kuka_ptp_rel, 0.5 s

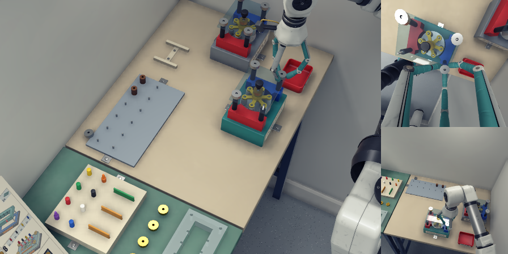R joints 92 81 -68 114 -82 108 -50, 400 -365 143, 0 0 -100, -10 -99 0, 21, tips 0 -16 199, 15 8 199, -14 9 199. Torso joints 285. Base. Camera 48 793 1439, 29 -53 -80, -85 -52 4

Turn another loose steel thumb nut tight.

PTP_REL {A1 -0.43, A2 0.01, A3 0.44, A4 0.02, A5 -0.05, A6 -0.02, A7 58.00}
GRIP(6.1)
